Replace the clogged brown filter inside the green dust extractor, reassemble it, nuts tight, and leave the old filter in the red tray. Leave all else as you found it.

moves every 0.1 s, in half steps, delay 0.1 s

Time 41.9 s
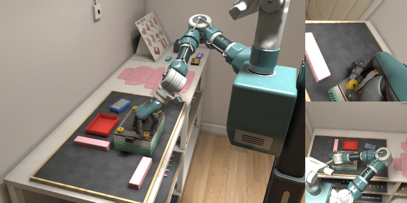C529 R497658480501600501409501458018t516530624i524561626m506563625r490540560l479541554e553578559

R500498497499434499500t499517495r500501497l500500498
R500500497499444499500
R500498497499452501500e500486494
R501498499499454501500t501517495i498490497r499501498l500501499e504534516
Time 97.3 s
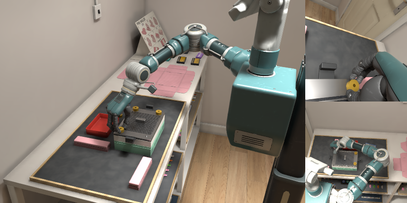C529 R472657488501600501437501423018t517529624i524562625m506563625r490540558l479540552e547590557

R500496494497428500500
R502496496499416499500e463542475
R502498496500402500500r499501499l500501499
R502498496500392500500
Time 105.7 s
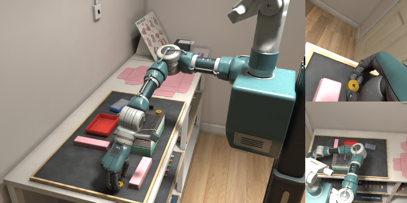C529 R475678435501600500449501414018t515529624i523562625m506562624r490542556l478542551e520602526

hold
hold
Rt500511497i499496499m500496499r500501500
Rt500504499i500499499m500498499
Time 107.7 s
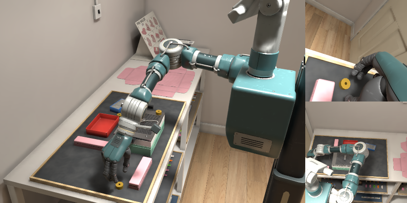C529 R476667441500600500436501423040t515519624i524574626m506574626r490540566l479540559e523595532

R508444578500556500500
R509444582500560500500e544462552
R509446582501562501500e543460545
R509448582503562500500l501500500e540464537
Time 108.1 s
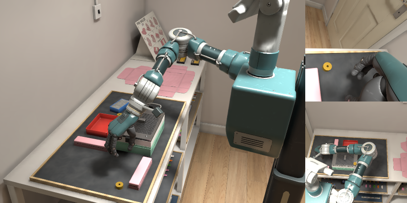C529 R478655459500600500409500458040t515519624i524574626m506574626r490540566l478539560e533587543

R509456582501562499500e539470532
R510472587501564499500
R510488589501566499500
R509496591501566499500
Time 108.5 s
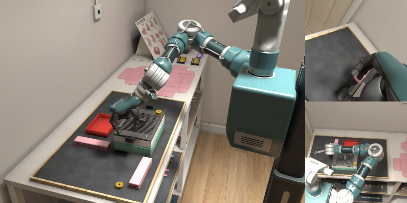C529 R479649476500600500400500498040t515519624i523574626m506574626r490540566l479539560e539583549

R509498591501566499500e524494516
R510498589503566500500e521492513
R510498589503568500500e519496515
R510498589501568499500e518500513
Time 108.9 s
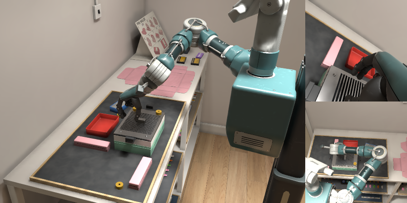C529 R481648499499600500415500552040t515519624i523574626m506574626r490540566l479539560e546581554

R509498591501566499500e517500512
R510502589501566499500e515506513
R509506588501566499500e512506510
R509510577501556499500
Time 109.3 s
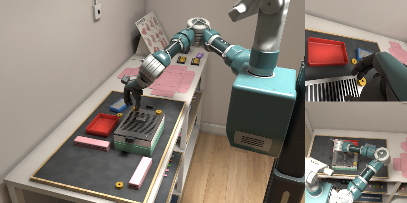C529 R483648519500600500450500587040t515519624i523574626m506574626r490540566l479539560e550582557

R507510562501546499500
R506516541501532499500
R504520524500520500500
R503514509501510501500
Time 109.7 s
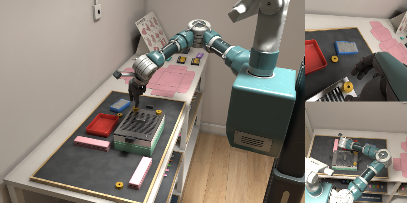C529 R484651529501600500473500596040t515519624i523574626m506574626r490540566l479539560e551584558

R501504501
hold
hold
R502506496e499494501
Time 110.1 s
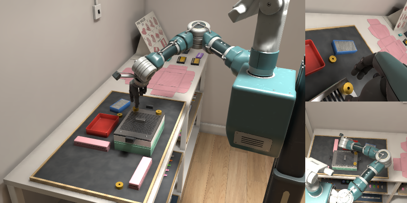C529 R485652530500600500476500597040t515519624i523574626m506574626r490540566l479539560e551585559

R503514494
R503520494
R502522496t500502500i500497500m500498500
R500516497t501506499i500496499m500497499
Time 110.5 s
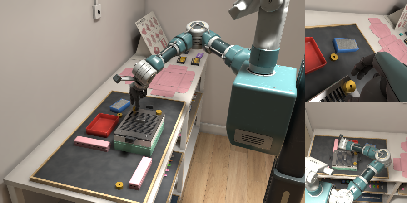C529 R485656530500600500476500597039t515520624i523574626m506574626r490540566l479539560e550586558

R501512499t500502500i500498500m500498500
R501508499t500506499i500496499m500496499r500500499l500500499
Rt500499500i500501500m501500500r500500501l500500499
Rt500499501i500501500r500500501l500500501
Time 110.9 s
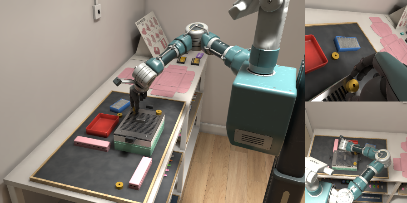C529 R485658530500600500476500597031t515524624i523570625m506571625r490540566l479539559e549587558

Rt500500501i500498501m500498501l500500501
Rt500503500i500496500m500496500
Rt500505500i500495500m500495500r500500499
Rt500505500i500494500m500494500
Rt500504500i500495500m500495500
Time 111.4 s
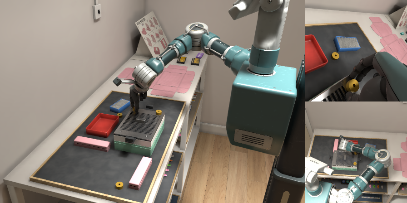C529 R485658530500600500476500597025t515526624i524567625m507567625r490540566l479539560e549587558

Rt500499500i500494500m500495500
Rt500501500i500498500m500499500
Rt501510497i499495498m500495498r500500499l500500499
Rt502521494i499492497m499492496r500500497l501500497
Rt503527490i498488495m499488494
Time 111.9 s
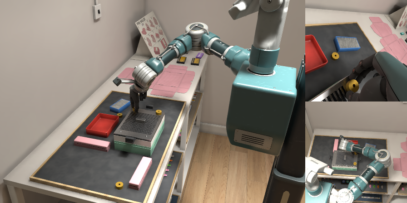C529 R485658530500600500476500597020t515528624i524562625m507563625r490540565l479539559e550587558

Rt502525491i498488496r500500497l501501497
Rt501521493i498490497m500489496r500500497l501500497
Rt501517495i499492498m500491497
Rr500500497l500500498
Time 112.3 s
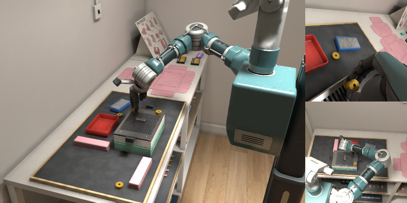C529 R485658530500600500476500597018t516530624i524562625m506563625r490540561l479539555e549587558

Rl500500498
R503498497500492500500r500501497l500500498
R501496499499450499500
R501496499499406499500t500517495r500501498l500501498e578492542
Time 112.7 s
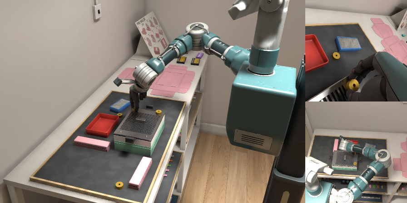C529 R485658530501600500461500592018t516529624i524562625m506563625r490540558l479539553e553587561

R503496497500386500500
R501498499500386500500t499520494i498491497m500491496r500501499e599500541
R501498499500416500500t500522492i498489496m499489495l500501499
R500498497500454503500t500525491i497488496m499488495r499501499
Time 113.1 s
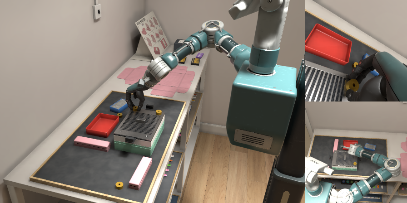C529 R485658530501600501408501539018t517530624i524563626m506563625r490541557l478541551e571586568

R500498497499480501500i497487495r499501499
Rm500489495r499501499l500501500
Rt499524491r500501499
hold
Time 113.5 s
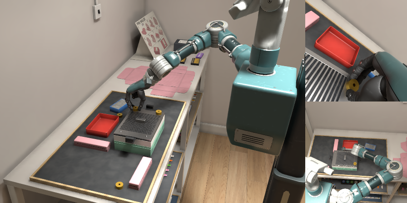C529 R485658530501600500405501531017t517530624i523562625m506562625r490542556l478542551e573587569

hold
hold
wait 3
R499496499500468500500t498522492i499488496m500490495e516488502
R499494499500438500500t497520493i499489496m500491496
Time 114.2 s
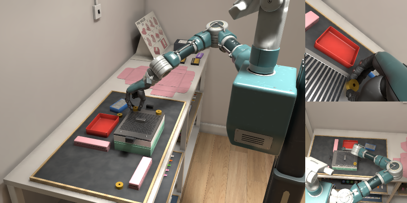C529 R485658530501600500403501522017t516529624i523562625m506562625r490543556l478542551e574586569

R499494499500428500500t498519494i499491497m500492497
R497494497500430500500t498518494
R497494497500434500500
R499494496499434501500t498517495i498492498m500492497
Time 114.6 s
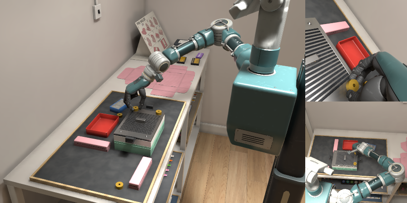C529 R485658530501600500403501477018t515529624i524562625m506562625r490543556l478542551e578585570

R499494496499434501500e498532504
R499494496499430501500
R502496496499426501500
R502496496499420501500
